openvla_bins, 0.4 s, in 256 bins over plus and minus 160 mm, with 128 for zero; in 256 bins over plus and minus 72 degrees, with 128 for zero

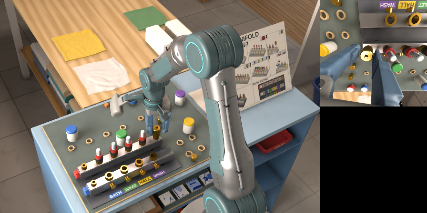R -30 85 1439, -5 71 70, -97 14 -21, 36. Base. Camera 1172, 5 -71 -70

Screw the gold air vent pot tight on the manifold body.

135 134 122 132 71 71 101 128 128 128
